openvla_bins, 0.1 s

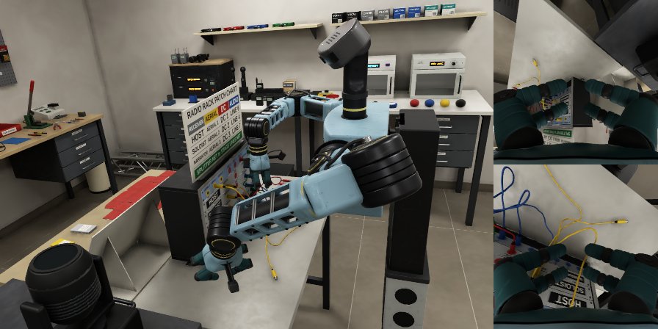R 49 84 1281, 7 92 38, 14 37 -92, 21, tips 19 -19 109, 19 19 109, -19 18 109, -19 -19 109. L -61 250 880, -10 58 81, -95 18 -25, 21, tips 19 18 109, 19 -19 109, -19 -19 109, -19 19 109. Base. Camera 1607, -8 -92 -38

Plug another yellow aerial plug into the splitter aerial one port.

134 140 118 125 94 113 48 128 128 128 128 128 128 128 128 128 128 128 128 128 128 128 128 128 128 47 128 128 128 128 128 128 128 128 128 128 128 128 128 128 128
